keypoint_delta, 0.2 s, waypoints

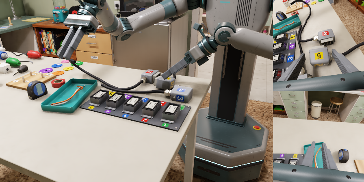R -272 249 828, -41 67 -62, -84 0 55, 22. L 125 368 913, -69 66 28, 49 15 86, 90. Camera 436, -2 44 90, 100 4 0

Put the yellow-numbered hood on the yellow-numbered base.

R500500500501500501501500500 L475524511500500499500500499
